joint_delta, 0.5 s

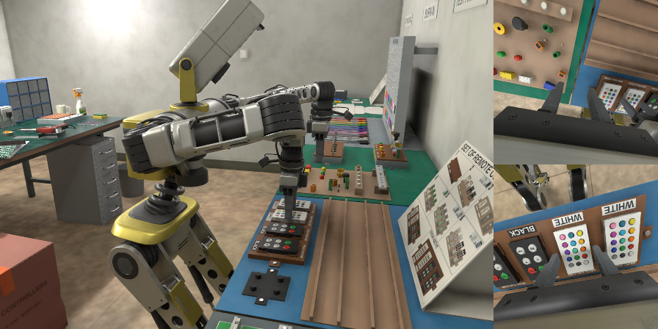R joints 106 -4 -109 103 -78 67 -82, 302 81 842, 0 0 -100, -7 100 0, 62. L joints 94 74 -79 123 99 -102 -126, 347 299 945, 0 0 -100, 7 -100 0, 45. Torso joints 329. Base. Camera 518 -908 1300, -32 90 -30, 94 33 -1

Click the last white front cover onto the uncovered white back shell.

R500501500502499500500483 B500500500
